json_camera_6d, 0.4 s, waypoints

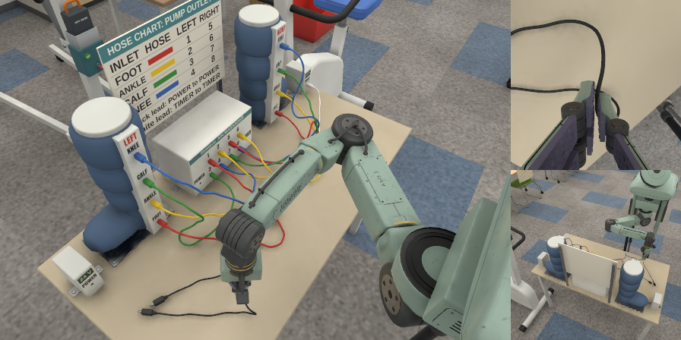R -32 275 837, -2 65 76, 100 -3 6, 2. Base. Camera 913, 2 -65 -76
{"arm": {"position": [-0.032, 0.275, 0.837], "rotation": [-0.063, -0.756, 0.652, 0.998, -0.034, 0.058], "gripper": 0.002}, "base": [0.000, 0.000, 0.000]}

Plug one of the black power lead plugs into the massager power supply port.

{"arm": {"position": [0.016, 0.311, 0.888], "rotation": [-0.062, -0.757, 0.651, 0.998, -0.038, 0.052], "gripper": 0.000}, "base": [0.000, 0.000, 0.000]}
